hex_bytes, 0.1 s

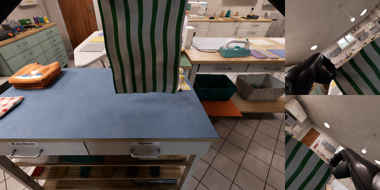R 133 -18 550, -16 64 75, -13 -76 63, 0, tips 15 44 122, 21 57 125, 4 54 124, -13 52 122, -27 53 109. L -135 -18 550, 16 64 75, -13 77 -63, 0, tips 14 -43 122, 21 -55 125, 4 -56 124, -12 -52 122, -27 -54 109. Base. Head 0 31. Camera 1329, 0 61 79, 100 0 0

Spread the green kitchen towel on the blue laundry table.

800800800800800800FFF800800800800800800800800800800800800800800800800800800800800800FFF80080080080080080080080080080080080080080080084E964803800800
